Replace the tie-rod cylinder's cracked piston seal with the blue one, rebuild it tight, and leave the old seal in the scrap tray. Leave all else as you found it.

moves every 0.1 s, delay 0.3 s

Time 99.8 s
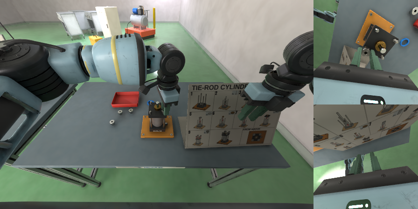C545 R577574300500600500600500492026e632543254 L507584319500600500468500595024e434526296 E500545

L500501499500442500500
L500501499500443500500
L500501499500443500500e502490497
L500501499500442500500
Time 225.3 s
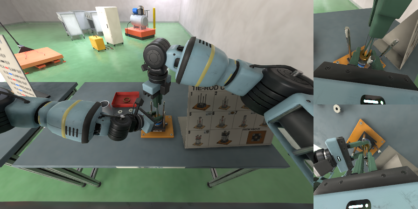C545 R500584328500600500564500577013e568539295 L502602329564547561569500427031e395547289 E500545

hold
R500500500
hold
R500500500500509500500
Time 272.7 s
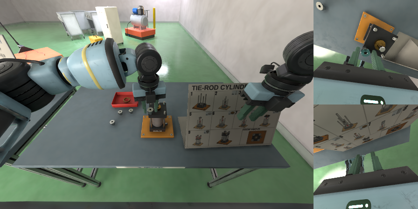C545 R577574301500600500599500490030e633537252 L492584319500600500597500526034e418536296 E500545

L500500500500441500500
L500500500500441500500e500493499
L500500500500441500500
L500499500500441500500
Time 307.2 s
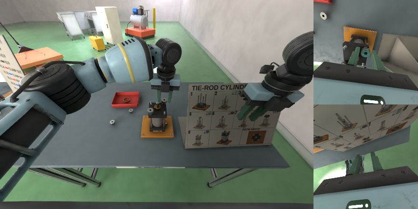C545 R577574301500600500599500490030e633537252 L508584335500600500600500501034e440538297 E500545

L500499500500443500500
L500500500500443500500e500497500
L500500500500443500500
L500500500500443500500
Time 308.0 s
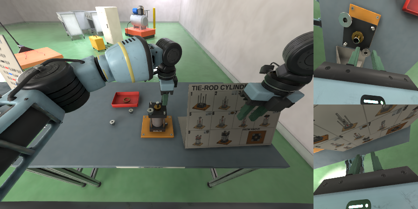C545 R577574301500600500599500490030e633537252 L508584335500600500486500599034e440537297 E500545

L500500500500443500500
L500499500500443500500
L500499500500443500500e499496499
L499500500500442500500
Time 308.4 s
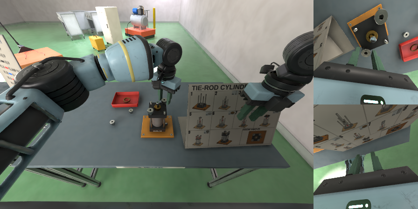C545 R577574301500600500599500490030e633537252 L508584335500600500416500554034e441536297 E500545

L500500500500442500500
L500501500500443500500e498498499
L500500500500443500500
L500499500500443500500
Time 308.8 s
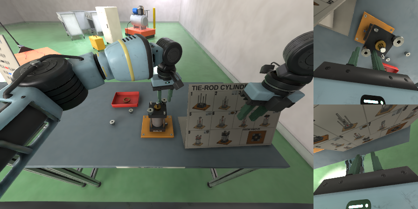C545 R577574301500600500599500490030e633537252 L508584335500600500404500472034e441534297 E500545

L500500500500449500483e499496499
L500500500500469500500
hold
hold
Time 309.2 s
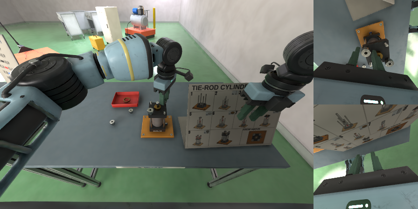C545 R577574301500600500599500490030e633537252 L508584335500600500457500410034e440534297 E500545

L500500501501506500500
L500500501501526500500
L500500500500546500500
L500500500500555500500
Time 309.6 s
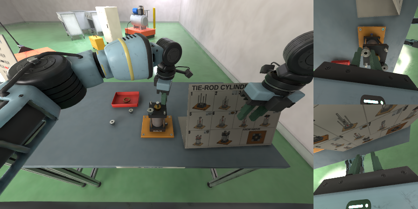C545 R577574301500600500599500490030e633537252 L508584335500600500473499404025e441533297 E500545

L500500500500557500500e499502500
L500500500500557500500
L500500500500557500500
L500500500500557500500e499502500
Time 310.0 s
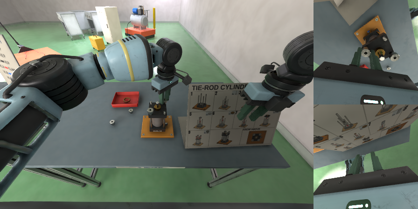C545 R577574301500600500599500490030e633537252 L508584335500600500419500441024e440535297 E500545

L500500500500558500500
L500500500500558500500e500500500
L500500500499557500500
L500500500499557500500
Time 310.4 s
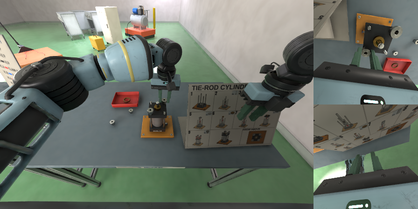C545 R577574301500600500599500490030e633537252 L508584335500600500403500523024e440535297 E500545

L500500500500557500500e499502500
L500500500500557500500
L500500500500557500500e500500500
L500500500500557500500
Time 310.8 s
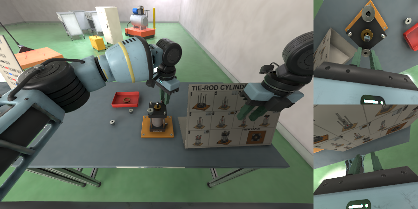C545 R577574301500600500599500490030e633537252 L508584335500600500453500589024e440537297 E500545

L500500500500557500500
L500500501500557500500e500500500
L500500501500557500500
L500500501500557500500
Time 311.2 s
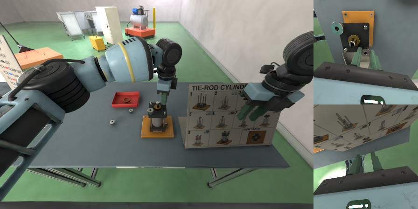C545 R577574301500600500599500490030e633537252 L508584335500600500536500593024e440537297 E500545

L500500501500558500500e500500500
L500500501500557500500
L500500501500557500500
L500500501500553500500
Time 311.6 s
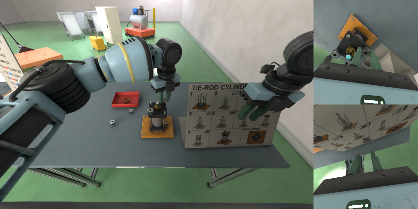C545 R577574301500600500599500490030e633537252 L508584335500600500590500544024e440538297 E500545

L500500501500534500500e501498500
hold
hold
L500500501500500500500
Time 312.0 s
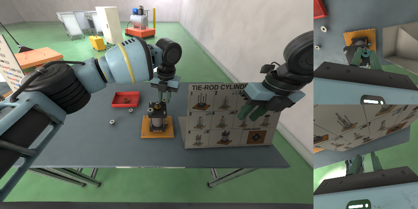C545 R577574301500600500599500490030e633537252 L508584335500600500593500463024e440538297 E500545

hold
L500500501500499500510
hold
hold
L501500499500500500500
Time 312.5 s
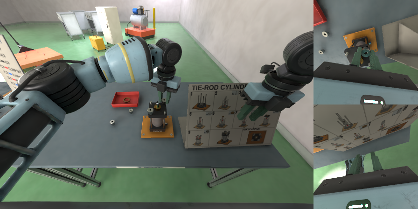C545 R577574301500600500599500490030e633537252 L508584335500600500588500453024e440538297 E500545

L500500499500496500500
L500500500500477500500
L500500501500455500500
L500500500500445500500e500499500
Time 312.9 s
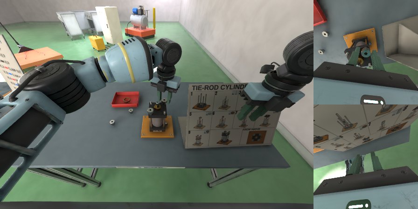C545 R577574301500600500599500490030e633537252 L508584335500600500588500453034e440538297 E500545

L500500500500443500500
L500500500500443500500e500497500
L500500500500443500500
L500499500500443500500
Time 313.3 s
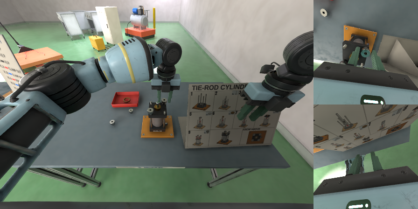C545 R577574301500600500599500490030e633537252 L508584335500600500600500507034e440538297 E500545

L500500500500442500500e501498500
L500501500500443500500
L500500500500443500500
L500500499499443500500e501498500
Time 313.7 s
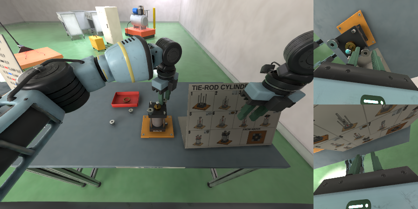C545 R577574300500600500599500490030e633537252 L508584335500600500561500580034e440537297 E500545

L500500500500443500500
L500500500500443500500
L500500500500443500500e501497500
L500500500500443500500
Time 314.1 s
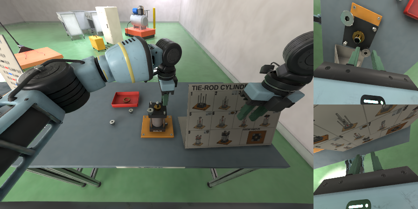C545 R577574301500600500599500490030e633537252 L508584335500600500479500598034e440537297 E500545

L500500500500443500500
L499500500500443500500e500497500
L500500500500442500500
L500499500500443499500
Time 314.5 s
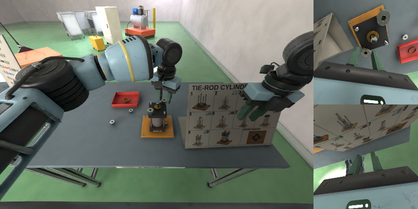C545 R577574301500600500599500490030e633537252 L508584335500600500413500549034e440536297 E500545

L500500500500443499500e499496500
L500500500500443500500
L500500500500443500500
L500500500500445500465
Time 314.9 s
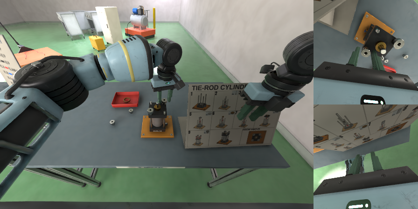C545 R577574301500600500599500490030e633537252 L508584335500600500406500466034e440535297 E500545

L500500500500464500500
L500500500500487500500
L500500500500498500500
L500500500500503500500
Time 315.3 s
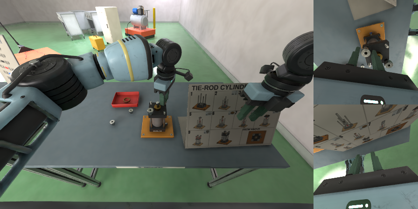C545 R577574301500600500599500490030e633537252 L508584335500600500463500407030e440534297 E500545

L500500500500522500500e501496500
L500501500500543500500
L500501500500554500500
L500501500500557500500
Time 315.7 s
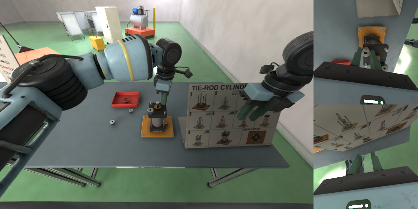C545 R577574301500600500599500490030e633537252 L508584335500600500473500404024e440534297 E500545

L500501500500557500500e500501500
L500501500500557500500
L500501500500557500500
L500501500500558500500
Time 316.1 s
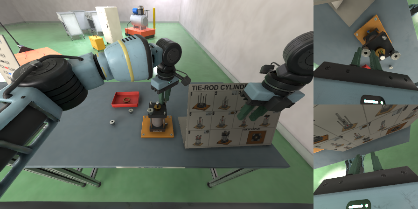C545 R577574301500600500599500490030e633537252 L508584335500600500415500447024e440535297 E500545

L500501500500558500500e499502500
L500501500500557500500
L500501500500557500500
L500501500500557500500e500500500
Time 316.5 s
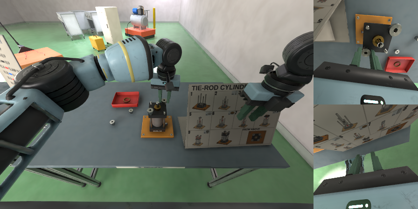C545 R577574301500600500599500490030e633537252 L508584335500600500404500529024e440536297 E500545

L499501500500557500500
L499501500500557500500
L499501500500557500500
L499501500500557500500e499500500
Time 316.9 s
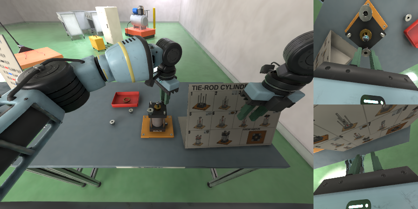C545 R577574301500600500599500490030e633537252 L508584335500600500459500591024e440536297 E500545

L499501501500557500500
L499501501500558500500
L499501501500558500500e499502500
L499501501500557500500
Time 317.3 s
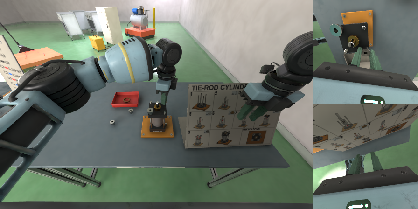C545 R577574301500600500599500490030e633537252 L508584335500600500542500591024e440537297 E500545

L500501501500557500500
L500501501500558500500e501499500
L500501501500556500500
L500501501500539500500
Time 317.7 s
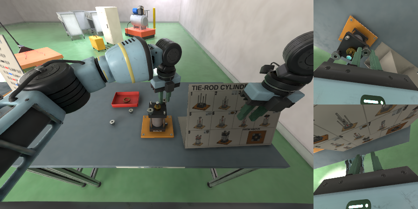C545 R577574301500600500599500490030e633537252 L508584335500600500596500528024e440538298 E500545

L500501500500517500500
hold
hold
L499500500500501500511
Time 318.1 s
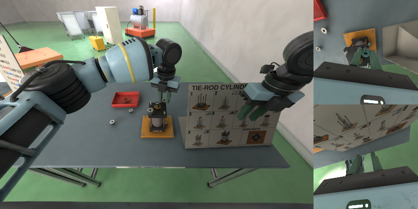C545 R577574301500600500599500490030e633537252 L508584335500600500590500457025e441538297 E500545

hold
L500500500
hold
L501499500
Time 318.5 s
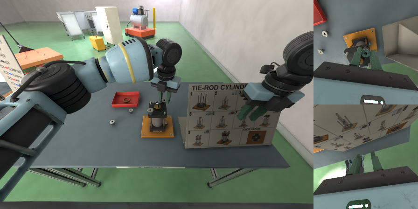C545 R577574301500600500599500490030e633537252 L508585335500600500589500454033e440538297 E500545

L500495500
L499489500
L498482500500498500500
L493479500501492500500
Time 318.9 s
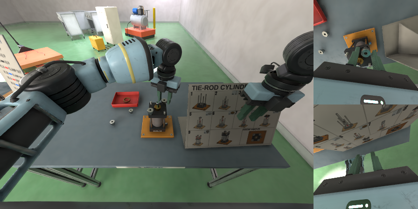C545 R577574301500600500599500490030e633537252 L508584335500600500588500453035e441538297 E500545

L483481499501482500500
L470487499501471500500e470490499
L458495499502460499500e457494498
L450503498502452500500e452501496
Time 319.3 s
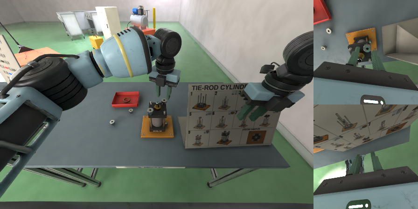C545 R577574301500600500599500490030e633537252 L505577335500600501592500461035e439535297 E500545

L447509497501449500500e451505493
L448513497501448500500e455505491
L449517497500448501500e458508489
L450520498499448500500e462509488
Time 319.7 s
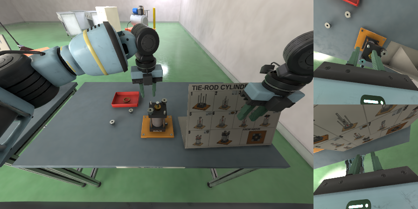C545 R577574301500600500599500490030e633537252 L487575334499600504598500522035e423533296 E500545

L451524498499448500500e462510485
L452526497499448499500
L455529497499448499500
L459529497500449499500
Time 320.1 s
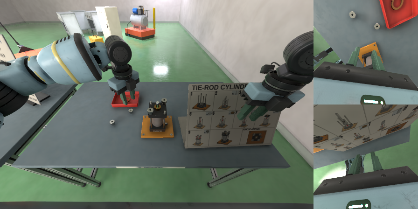C545 R577574301500600500599500490030e633538252 L465583334497600502554500584035e403536292 E500545

L463528497500450499500e474512483
L469528497500455499500e478511484
L478528498501466499500e484512488
L486528498501478499500e490512492
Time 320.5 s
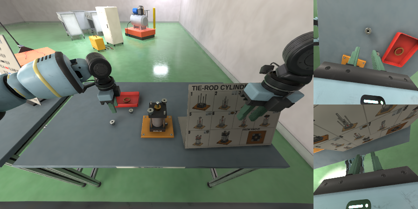C545 R577574301500600500599500490030e633537252 L446596333498600500480500598035e389543285 E500545

L494521499500489500500
L498513500
L500506500500500500500
hold
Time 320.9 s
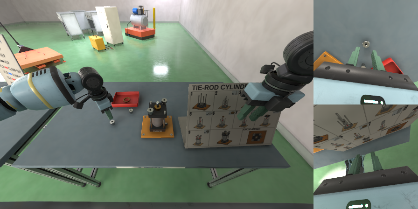C545 R577574301500600500599500490030e633538252 L437607332500600500439500579035e381547279 E500545

hold
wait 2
L500507500
L500514500
L500521499
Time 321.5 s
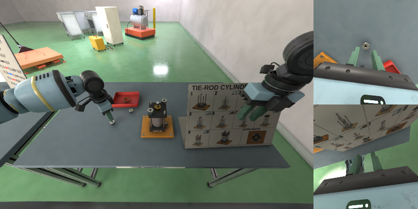C545 R577574301500600500599500490030e633537252 L437610332500600500438500578035e381549279 E500545

L500523499
L500520499
L500513500
L499507500
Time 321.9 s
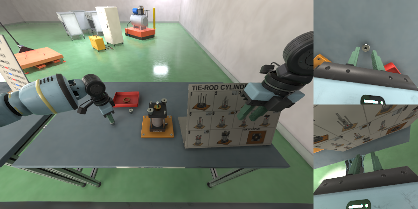C545 R577574301500600500599500490030e633537252 L437615332500600500438500578035e381551279 E500545

hold
L500500500
L500500500500500500483
hold
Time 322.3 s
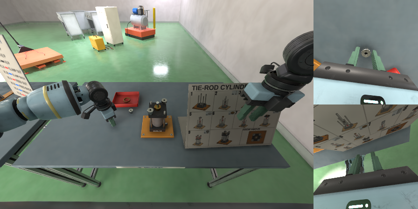C545 R577574301500600500599500490030e633537252 L437621332500600500438500578035e382554279 E500545

hold
hold
hold
L500500500500500500492
